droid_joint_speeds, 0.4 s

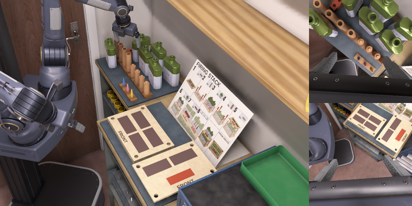R joints -9 -2 -33 81 13 100 -102, 349 -340 440, 10 54 -84, 98 -18 0, 110. L joints -64 19 -98 110 -9 51 48, 352 421 266, 6 24 -97, 97 -26 0, 110. Torso joints 567. Base. Camera 789 -1114 1300, -14 73 -67, 98 20 1

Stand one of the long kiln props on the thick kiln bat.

[0.00, 0.00, 0.00, 0.00, 0.00, 0.00, 0.00, 0.00, 1.43, 0.20, 0.87, -0.05, 0.35, -0.38, 0.08, 0.62, 0.000, 0.000, 0.000, 0.000]
